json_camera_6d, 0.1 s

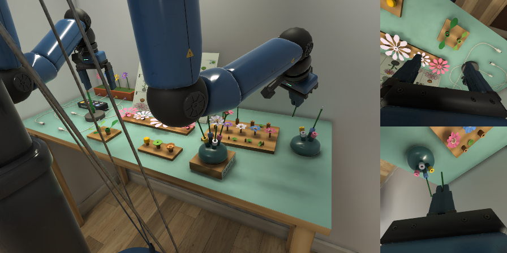R 326 -78 674, 42 47 78, -57 -53 63, 3. L -336 -152 830, 9 82 57, -98 -4 21, 94. Base. Camera 455, -7 -87 -48
{"right": {"position": [0.326, -0.078, 0.674], "rotation": [-0.707, 0.706, -0.044, -0.570, -0.532, 0.626], "gripper": 0.003}, "left": {"position": [-0.336, -0.152, 0.830], "rotation": [-0.194, 0.572, -0.797, -0.977, -0.037, 0.211], "gripper": 0.094}, "base": [0.000, 0.000, 0.000]}

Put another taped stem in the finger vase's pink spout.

{"right": {"position": [0.361, -0.063, 0.644], "rotation": [-0.768, 0.640, 0.019, -0.483, -0.598, 0.640], "gripper": 0.000}, "left": {"position": [-0.335, -0.152, 0.830], "rotation": [-0.194, 0.572, -0.797, -0.977, -0.038, 0.211], "gripper": 0.094}, "base": [0.000, 0.000, 0.000]}
